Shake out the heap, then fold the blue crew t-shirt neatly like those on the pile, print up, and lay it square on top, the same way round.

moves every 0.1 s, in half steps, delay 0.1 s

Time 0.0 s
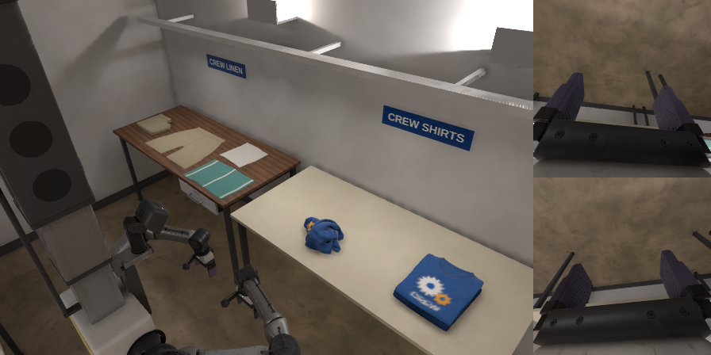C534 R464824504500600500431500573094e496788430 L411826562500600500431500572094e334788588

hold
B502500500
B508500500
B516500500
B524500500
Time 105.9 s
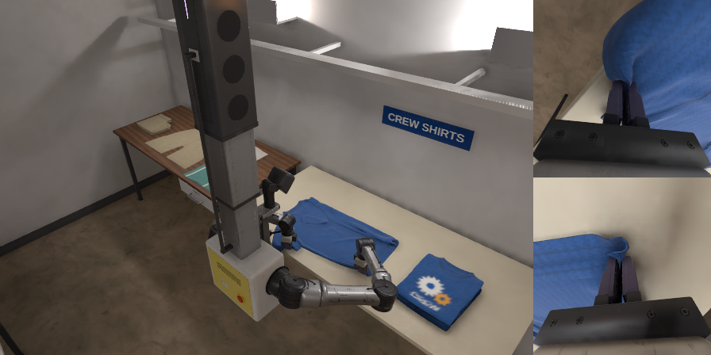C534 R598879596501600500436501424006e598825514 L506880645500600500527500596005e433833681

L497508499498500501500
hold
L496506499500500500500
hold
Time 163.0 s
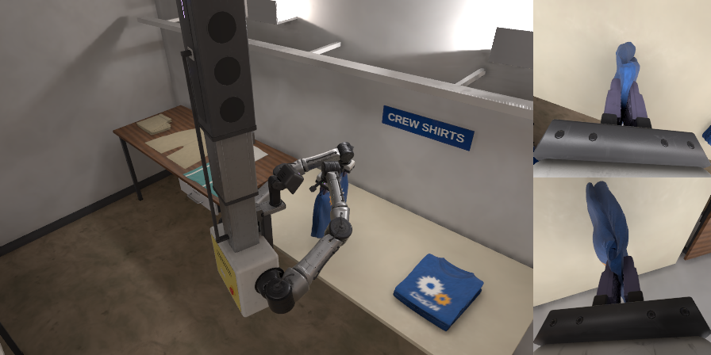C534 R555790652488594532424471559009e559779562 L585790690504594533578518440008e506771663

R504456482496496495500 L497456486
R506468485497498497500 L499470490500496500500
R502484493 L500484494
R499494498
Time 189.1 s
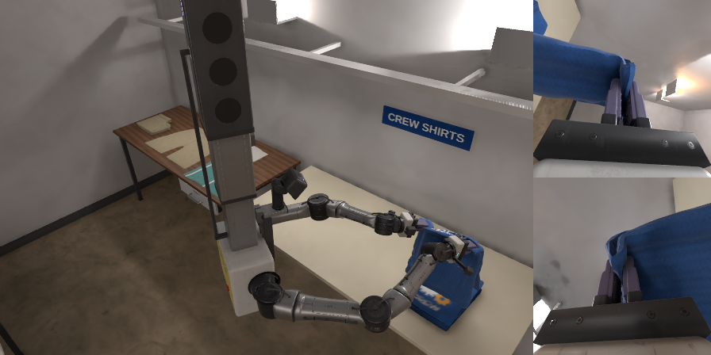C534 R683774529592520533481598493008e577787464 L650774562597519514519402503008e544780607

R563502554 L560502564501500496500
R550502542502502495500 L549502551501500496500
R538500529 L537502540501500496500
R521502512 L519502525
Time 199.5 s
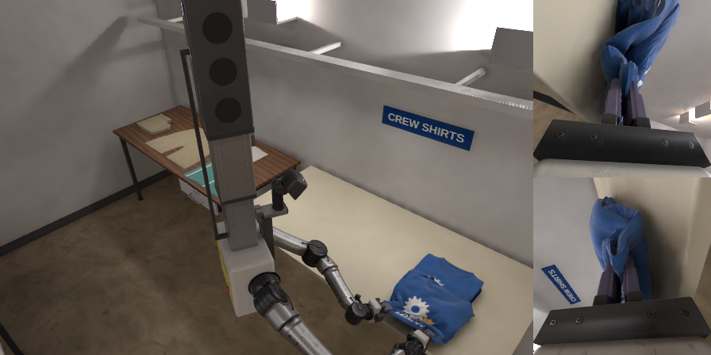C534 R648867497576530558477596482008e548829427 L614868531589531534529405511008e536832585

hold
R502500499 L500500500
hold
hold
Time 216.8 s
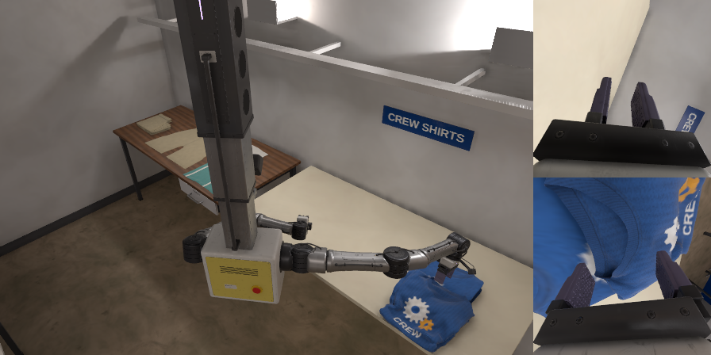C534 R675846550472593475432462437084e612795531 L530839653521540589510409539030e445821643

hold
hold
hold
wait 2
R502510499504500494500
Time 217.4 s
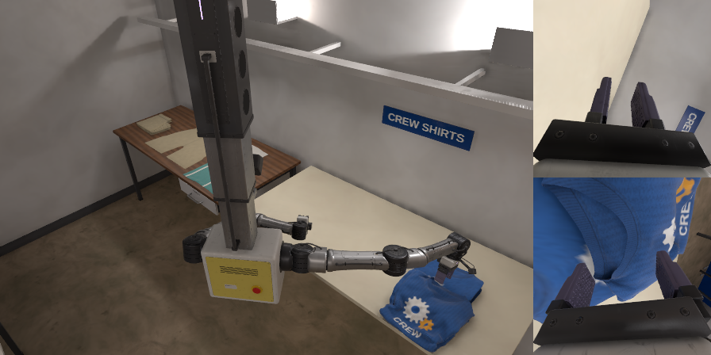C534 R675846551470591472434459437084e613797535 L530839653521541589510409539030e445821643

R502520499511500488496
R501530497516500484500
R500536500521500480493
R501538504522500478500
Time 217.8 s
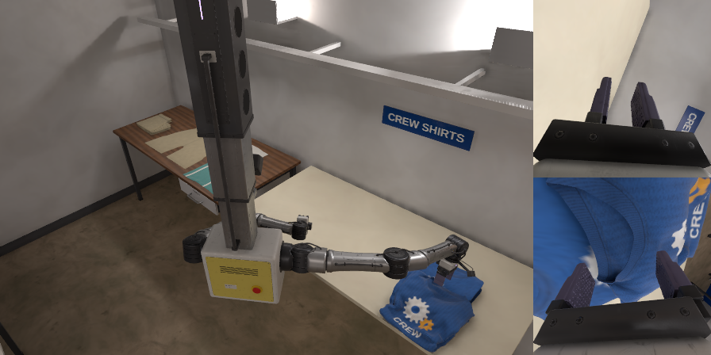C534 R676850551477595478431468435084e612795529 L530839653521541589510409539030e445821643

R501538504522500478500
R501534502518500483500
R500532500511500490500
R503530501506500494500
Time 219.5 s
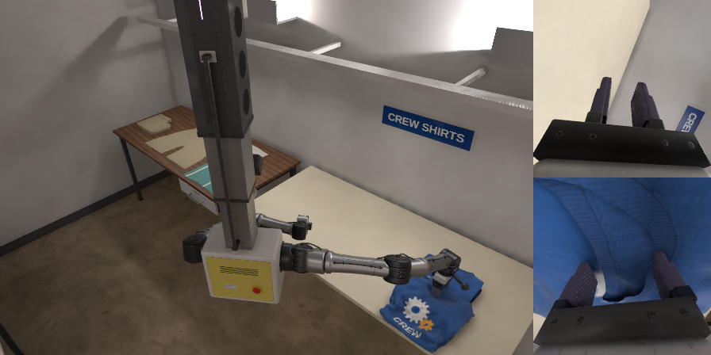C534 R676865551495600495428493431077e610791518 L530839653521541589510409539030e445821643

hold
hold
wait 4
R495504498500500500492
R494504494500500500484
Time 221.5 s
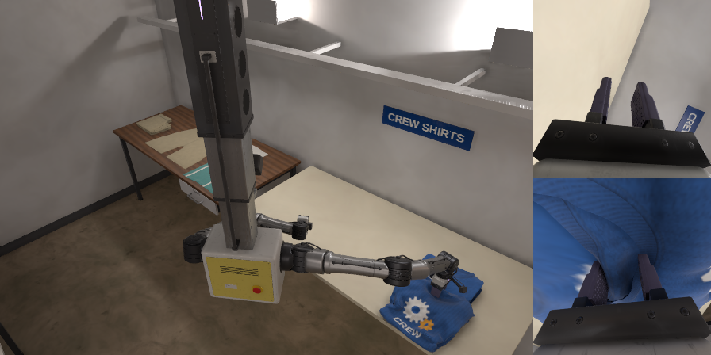C534 R672865548495600495428493431042e608789513 L530838653521540589510409539030e445821643

R489508491499500498490
R490510491499500498490
R491510492500500500490
R491510492500498500490
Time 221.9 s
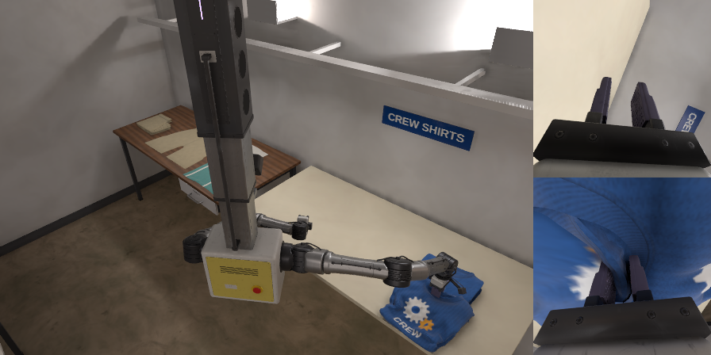C534 R671864546495600495427493432021e607787511 L530839653521541589510409539030e445821643

R494510496500498500492
R495510498500500500493
R496510499500500500495
hold
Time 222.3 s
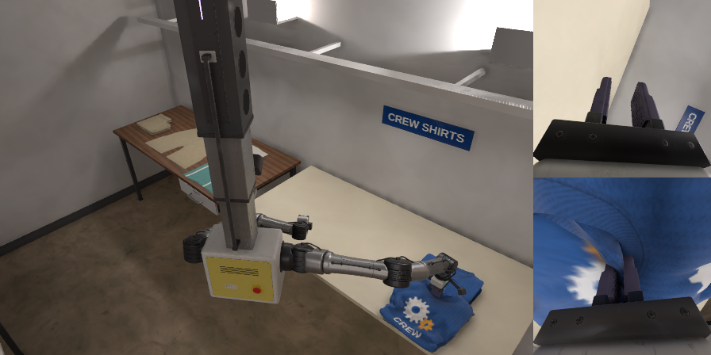C534 R670864546495600496428493431009e607787510 L530839653521541589510409539030e445821643

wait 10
R497504499
R497498499
R501494502
R506488506
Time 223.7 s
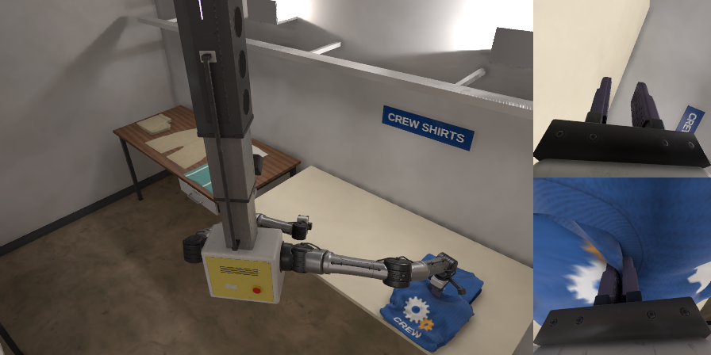C534 R670864546495600496428493431006e607787510 L530839653521541589510409539030e445821643

R512490511499500498500
R515496514501500497500
R517500519
R521500524501500497500
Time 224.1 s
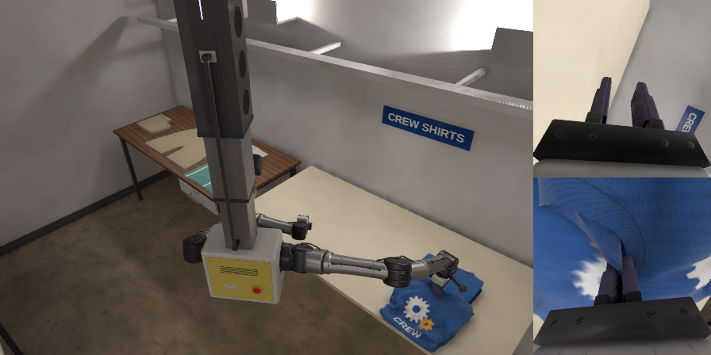C534 R672862547495600496428494431006e607787511 L530839653521541589510409539030e445821643

R526498531503500497500
R529498535
R525500529
R519502523501500497500
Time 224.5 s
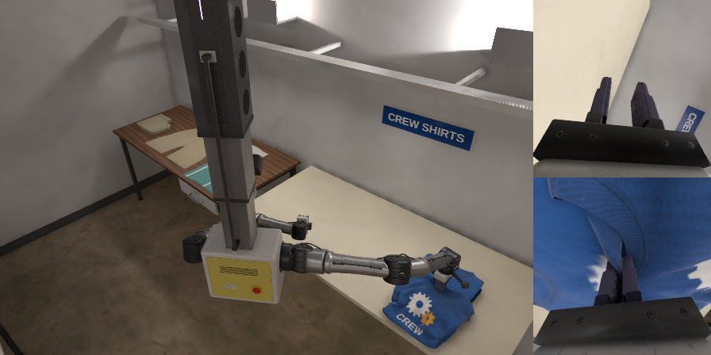C534 R677862553497600497428496431006e610791518 L530839653521541589510409539030e445821643

R510500511
hold
hold
hold
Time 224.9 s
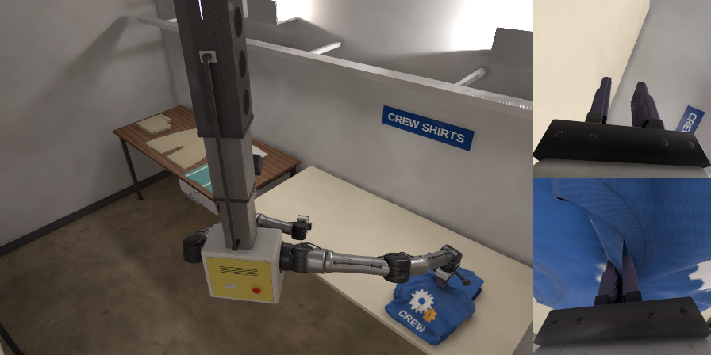C534 R679862556497600498428496431006e611793521 L530839653521541589510409539030e445821643

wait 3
R506498506502500499500
R510498511503500497500
R514496516504500494500
R515494518504500494500
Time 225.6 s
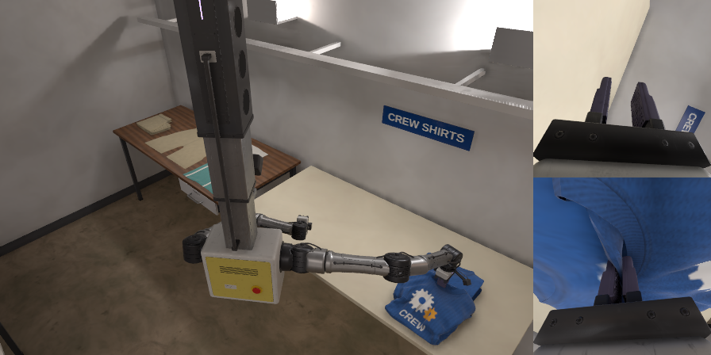C534 R680862557498600498428498431006e611793522 L530839653521541589510409539030e445821643

R517492519506500494500
R517492519506500494500
R514494516505500496500
R511498513503500497500
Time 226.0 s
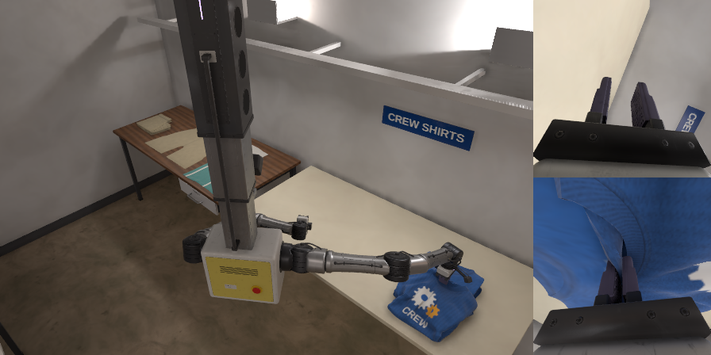C534 R683860560502600502428503431006e611794524 L530839653521541589510409539030e445821643

hold
hold
hold
hold
hold
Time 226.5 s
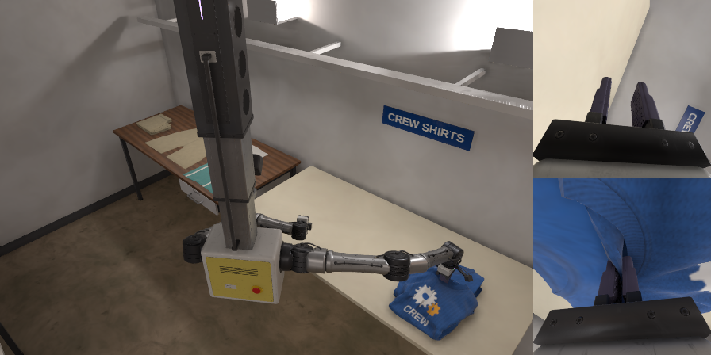C534 R684860562504600503428505431006e611795526 L530839653521541589510409539030e445821643

R500484500
R512470511506500494500
R576476573531500462500
R630492633554498435500
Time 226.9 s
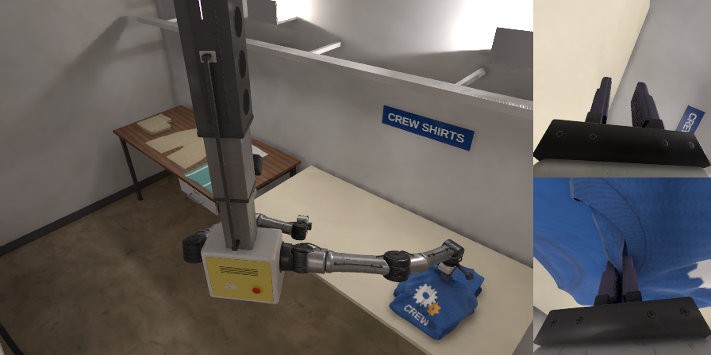C534 R687857563508599507428511432006e611794525 L530839653521541589510409539030e445821643

R602498611543498447500
R545500550519500475500
R511500501504502492490
R502502493
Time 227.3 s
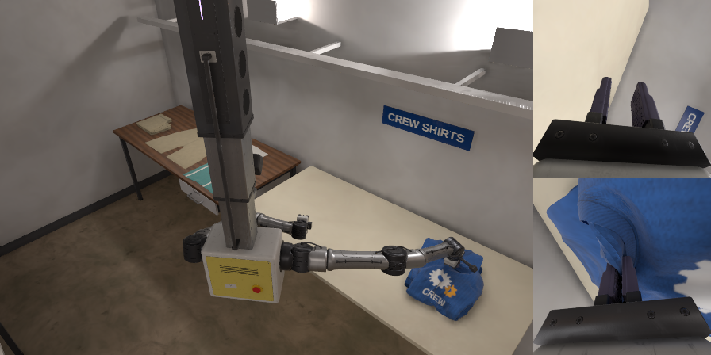C534 R704856582536588530437547438006e613800537 L530838653521540589510409539030e445821643

hold
hold
hold
hold
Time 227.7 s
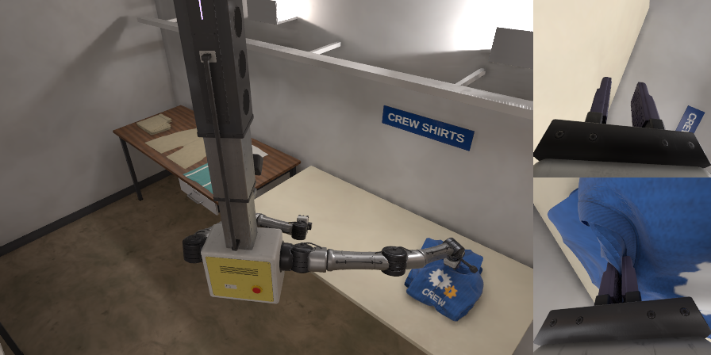C534 R704856581536588530437547438005e613800537 L530839653521540589510409539030e445821643

hold
hold
hold
hold
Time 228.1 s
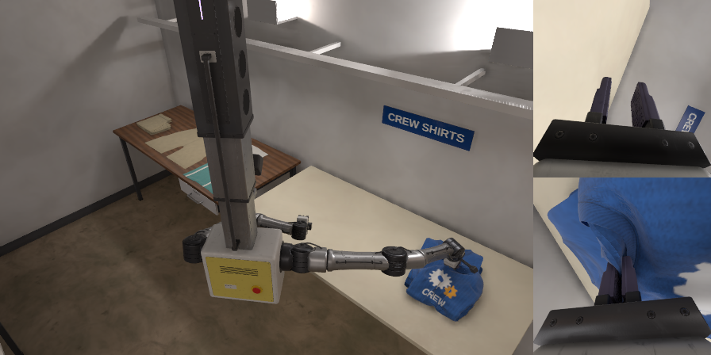C534 R704857581536588530437547438005e613800537 L530839653521541589510409539030e445821643

R499506498
R500512500501500502500
R500520500
R498524501499500504500
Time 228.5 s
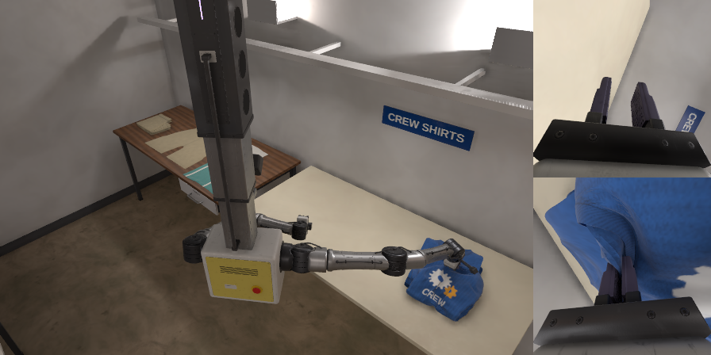C534 R704858581536588530437547438005e613800537 L530839653521541589510409539030e445821643

R498526501499500504500
R500528500499500504500
R498524501
R496520501499500503500
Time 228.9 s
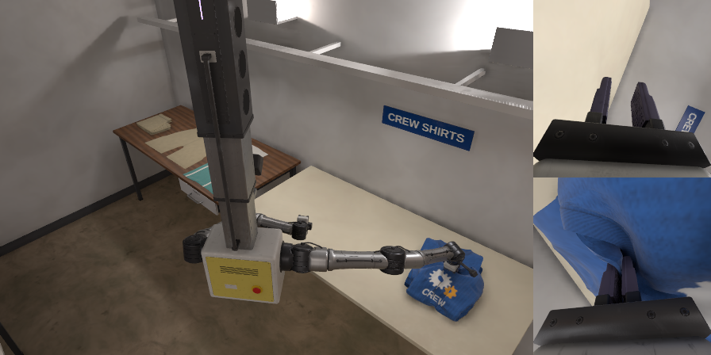C534 R704863581533589530435545439005e612803542 L530838653521541589510409539030e445821643

R494520502499498503500
hold
hold
hold
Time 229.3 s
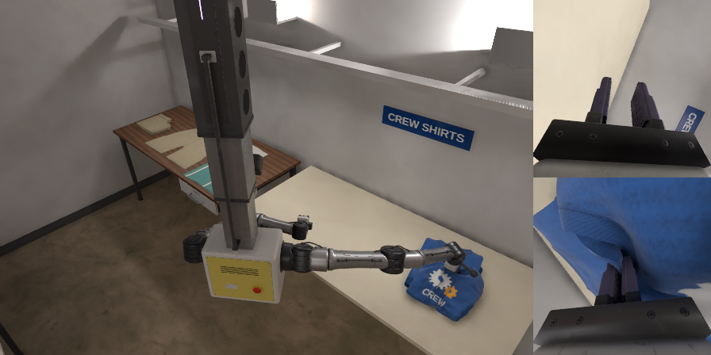C534 R704863581532590531435544439005e612804543 L530839653521540589510409539030e445821643

hold
R491520499
R485520494
R481520488
R475520483
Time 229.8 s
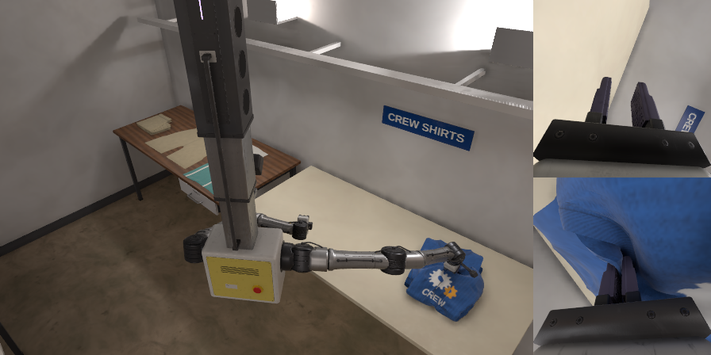C534 R704863580533589531435545439005e612803541 L531838653521540589510409539030e445821643

R469520479
R467520478
R469520477
R469520477
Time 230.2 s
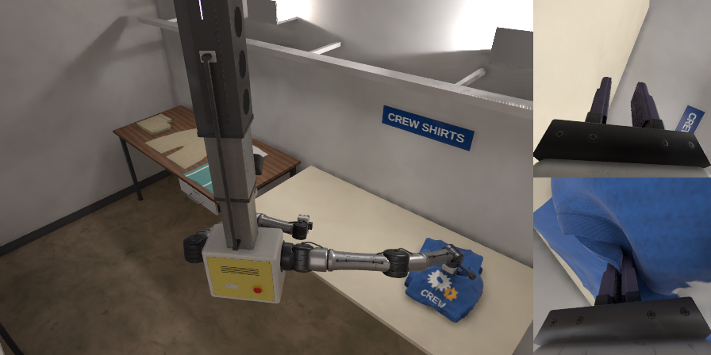C534 R700863577533589531436546439005e612799533 L531838653521540589510409539030e445821643

R469520477
R469520477
R472520480
R476520485
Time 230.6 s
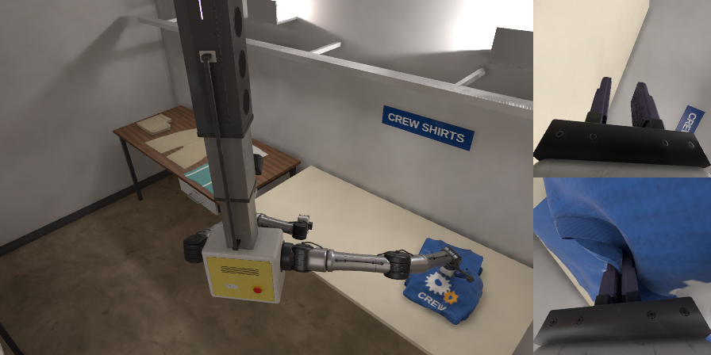C534 R697863574533589531436546439005e612795526 L531838653521540589510409539030e445821643

hold
R485520493
hold
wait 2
R485512494496500506500
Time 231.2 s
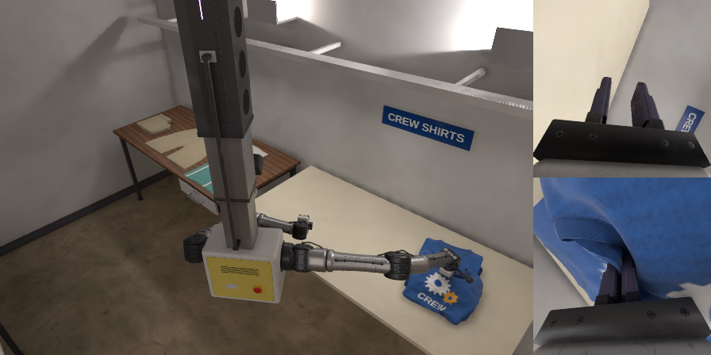C534 R696863573533589531436546439005e611793524 L531838653521540589510409539030e445821643

R485506494494500508500
R486500496492500509500
R492496501492500509500
R500498506494500506500
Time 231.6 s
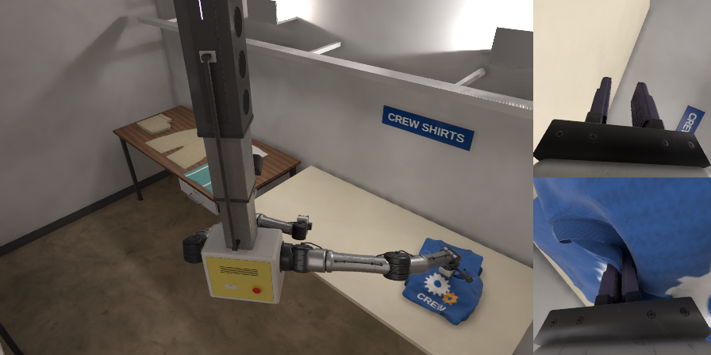C534 R694862572529591528434540437005e611794524 L530839653521541589510409539030e445821643

R506502513
R514502516497500503500
R518502521
R517504519
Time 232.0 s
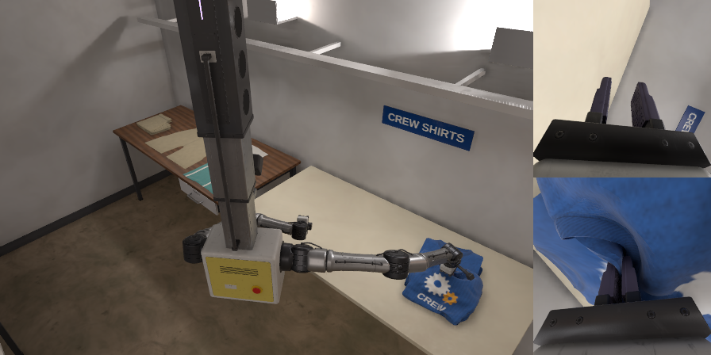C534 R696862575526593525432537436005e612796529 L530839653521541589510409539030e445821643

R513502514498500501500
R508500506
hold
hold
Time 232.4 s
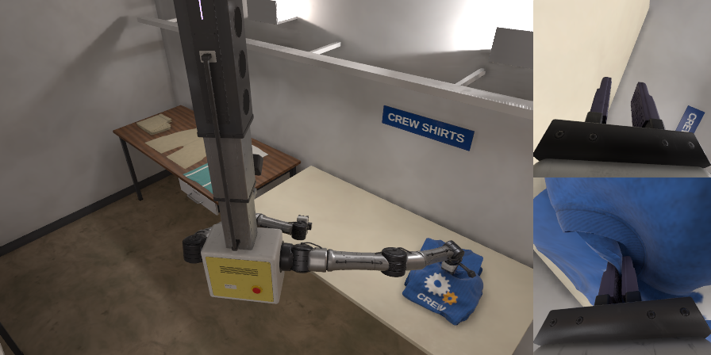C534 R699862577526593525432536436005e612801537 L530839653521541589510409539030e445821643

hold
hold
R511490509502500499517
R522480516503500497535
R521480518504500494500
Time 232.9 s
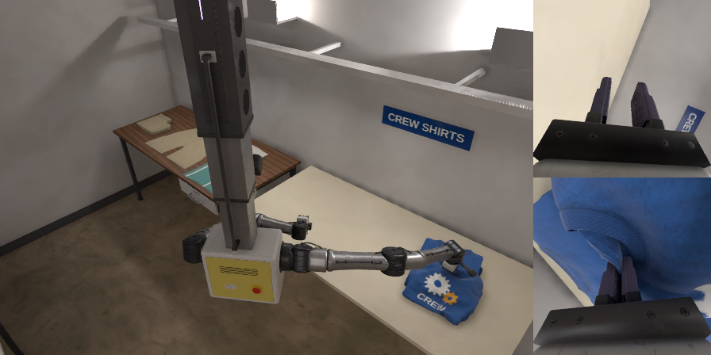C534 R699861577526593525432536436005e612801538 L530839653521541589510409539030e445821643

R513484513506500494537
R504474501506500494500
R496456493506500494500
R488434485506500492500
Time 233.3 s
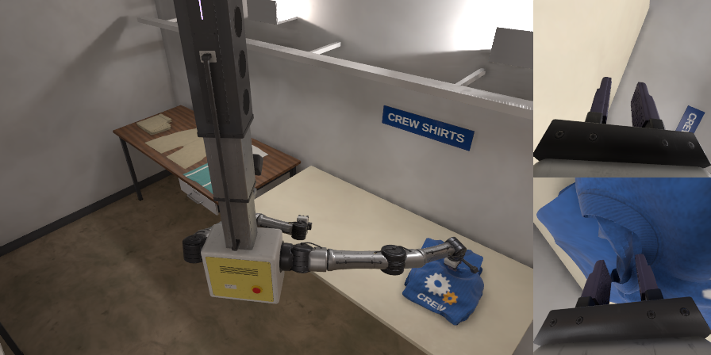C534 R702855580530591529434542437040e613801540 L530839653521541589510409539030e445821643

R478422480508500491500
R464420462508500493500e481452388
R451428445507500496500e468458382
R443446433508500493500e458460379
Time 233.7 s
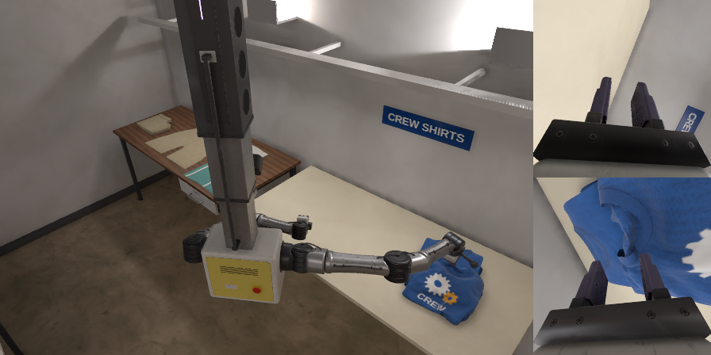C534 R697839574536587533437549440046e610791521 L530838653521541589510409539030e445821643

R439460428509500490500e451460383
R436472425509500490500
R439484426510500492500
R458494451
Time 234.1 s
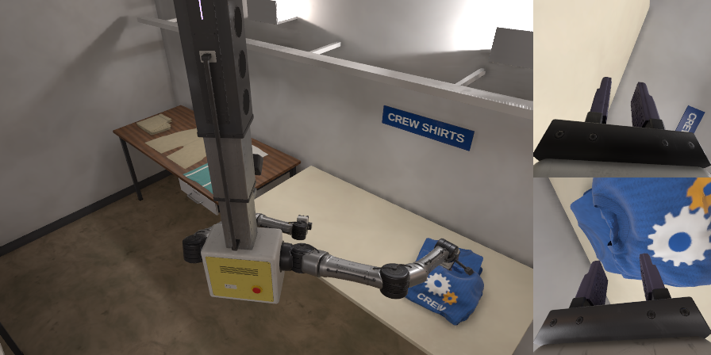C534 R684831559542582538440557443046e600783497 L530839653521541589510409539030e445821643

hold
hold
hold
hold
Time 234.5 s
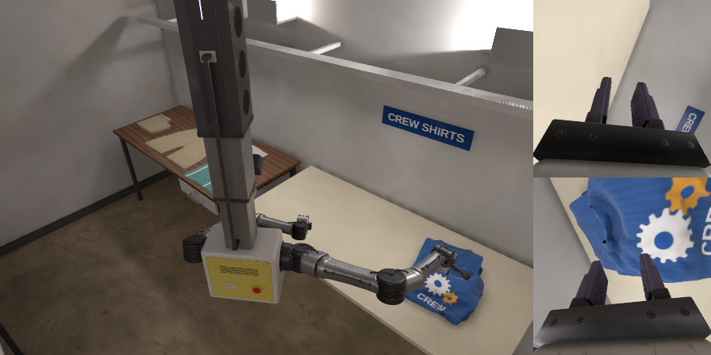C534 R680831555543581540441558444046e595781489 L530839653521541589510409539030e445821643

hold
R499502498
R501500497502500499500
hold
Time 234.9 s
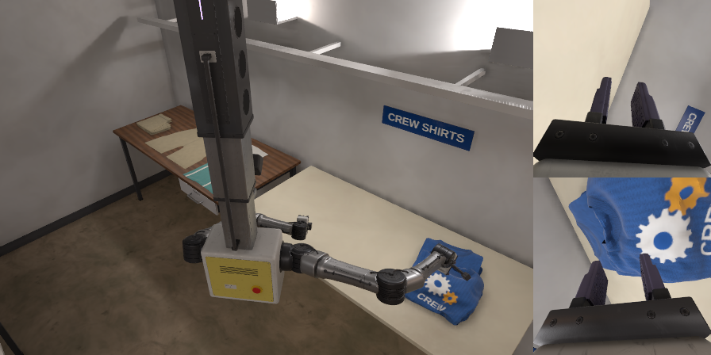C534 R680831555542581540441558444046e595781489 L530839653521541589510409539030e445821643

R499500498
hold
hold
R491500480501504497503
R478500455504508492508
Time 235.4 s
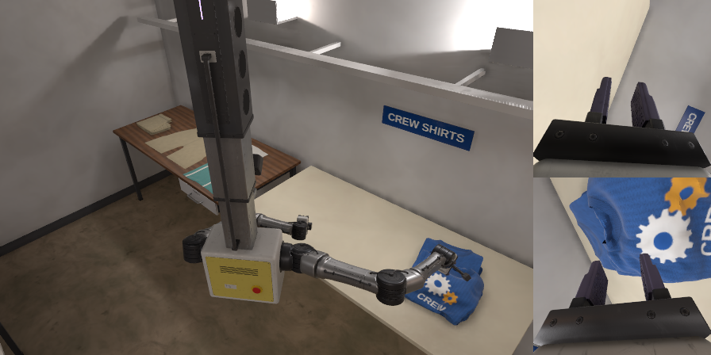C534 R680831554543581541441559445046e595781488 L530839653521541589510409539030e445821643

R466498427509514489500
R459498412512518485512
R457498407512518485500
R459498411510518486505
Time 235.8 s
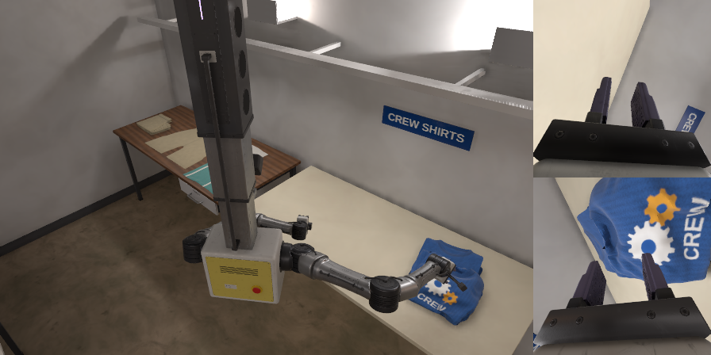C534 R674831541552575540441566454055e585778477 L530839653521541589510409539030e445821643

R466498427509514489500
R476498449508510491500
R487500475
hold
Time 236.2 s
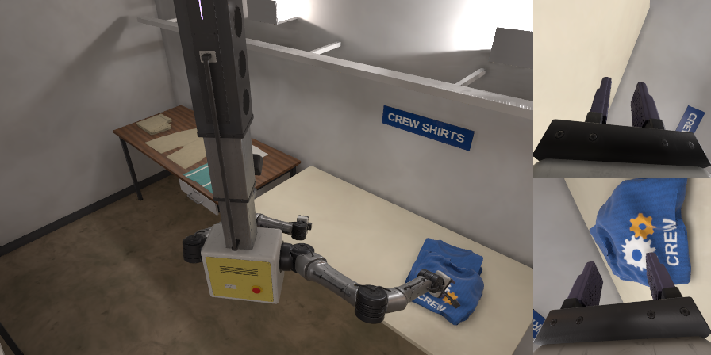C534 R667830527562568539443573463060e572776466 L530839653521541589510409539030e445821643

hold
hold
hold
hold
hold
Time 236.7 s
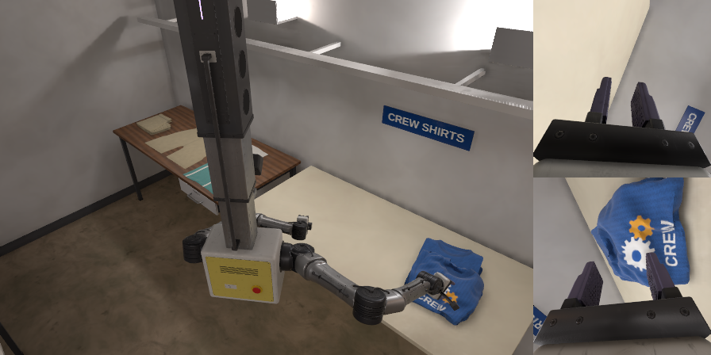C534 R666830525563567539443574465060e571776466 L530839653521541589510409539030e445821643

R501498502
hold
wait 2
R501500502
R501500504 B500500499
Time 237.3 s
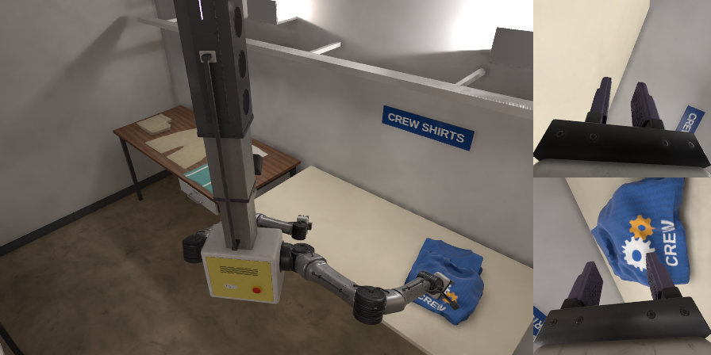C534 R667830525563567539443574465060e571776466 L530839653521541589510409539030e445821643

R502500506
R502500506 B500500497
R501500510500498500500 B500500496
R500500513 B500500495
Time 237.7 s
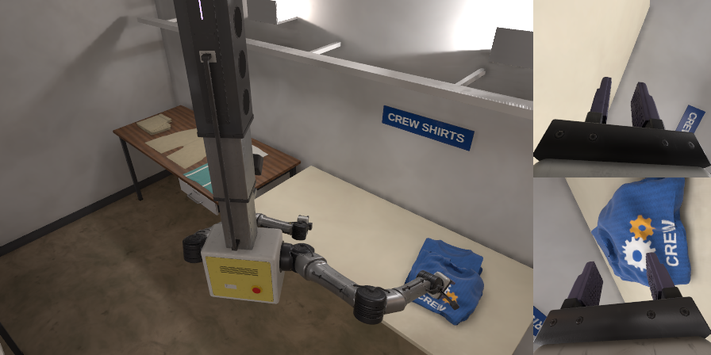C534 R667830525563567539443574465060e571775466 L531839652522541589510409539030e445821643

R501500516500498500500 B500500495
R502500518500498500500 B500500494
R503500520500496500500 B500500493
R501500523 B500500493
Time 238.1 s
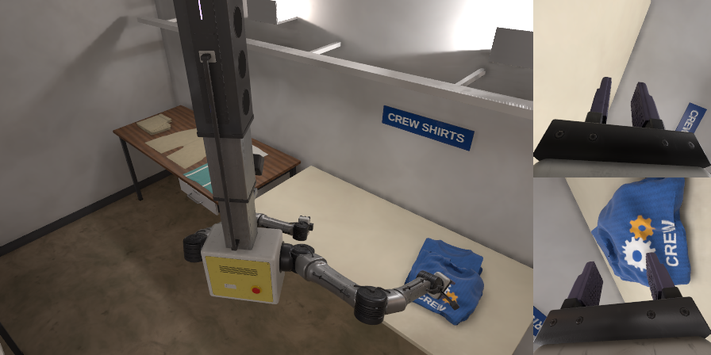C534 R667830525563567539443574465060e572775465 L532839651523541588511409539030e447821643

R502500525500496500500 B500500492
R501500527500496500500 B500500491
R502500529500496500500 B500500489
R503500533500496500500 B500500489
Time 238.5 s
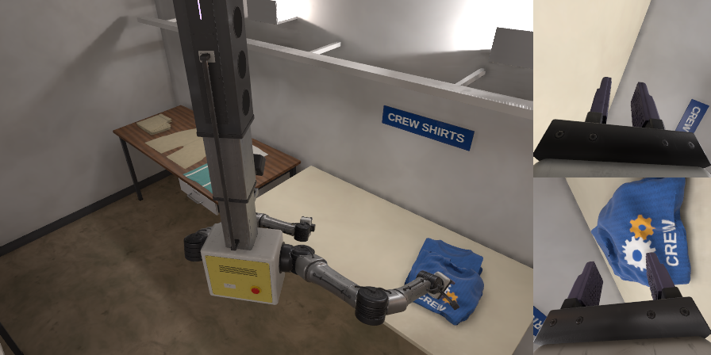C534 R667830525563567539443574465060e572775464 L535839649525541588512409539030e449821643

R504500535500496500500 B500500488
R503500539500494500500 B500500487
R503500539500494500500 B500500486
R504500541500494500500 B500500486
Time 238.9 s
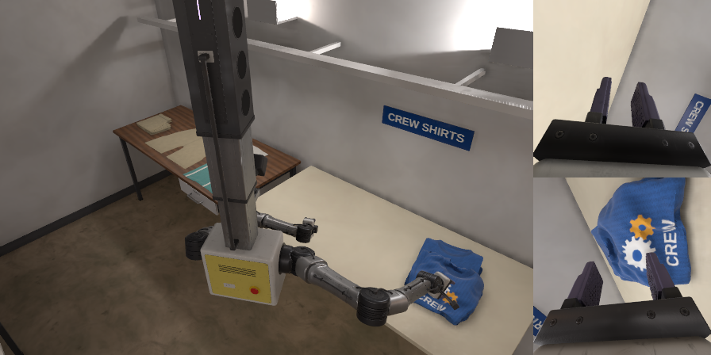C534 R667830525563567539443574465060e573775463 L538839647528541587513409538030e453821644

R502500544500494500500 B500500485
R503500546500494500500 B500500484
R504500547500494500500e522510516 B500500484
R504500549500494500500 B500500483
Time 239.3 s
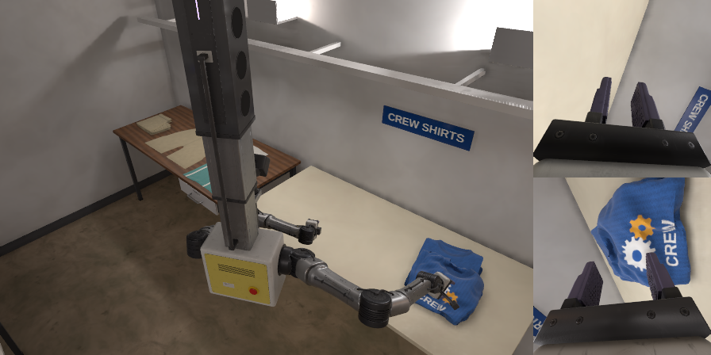C534 R667830525563567539443574465060e574775462 L544839643532541586515409538030e457821644

R503500552500492500500 B500500483
R504498554500492500500 B500500482
R502500556500492500500 B500500481
R503500558500492500500 B500500480
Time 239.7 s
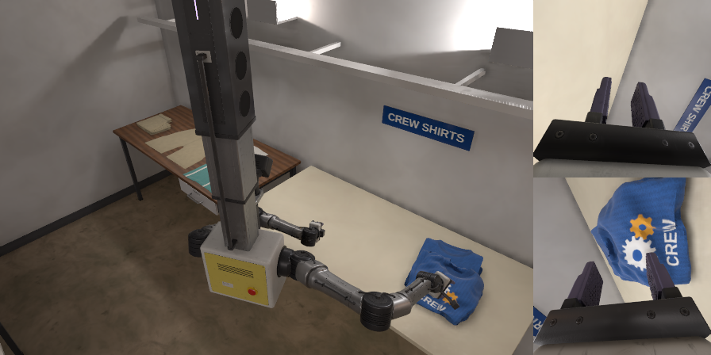C534 R667830526563567539443574465060e576776460 L549839638537541584517409537030e462821644

R504500560500492500500 B500500479
R504500560500492500500 B500500479
R504500562500490500500 B500500479
R504500562500490500500e531518523 B500500479
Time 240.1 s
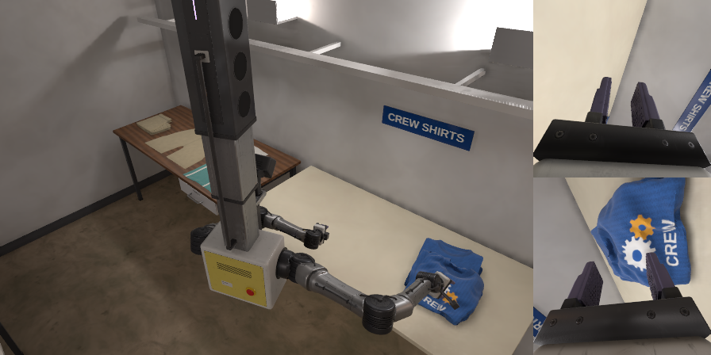C534 R667830526563567539443574465060e577777458 L554839633542541581519409536030e468821643

R503500564500492500500 B500500478
R504500566500492500500 B500500477
R504500568500490500500 B500500477
R504500568500490500500 B500500476
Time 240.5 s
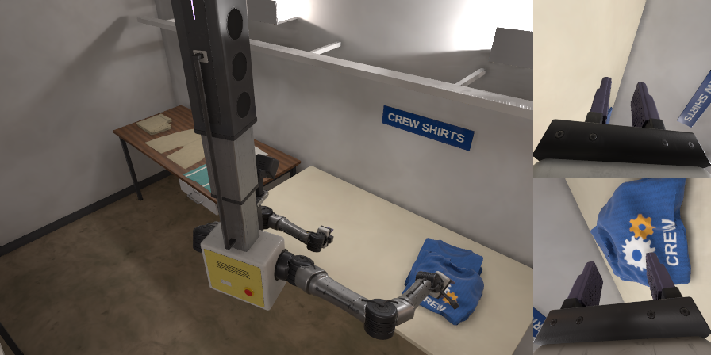C534 R667830526563567539443574465060e578780455 L559839627546541579521409535030e475821643

R503500571500490500500 B500500476
R503500571500490500500 B500500476
R504500573502490499500 B500500475
R504500573500490500500 B500500475
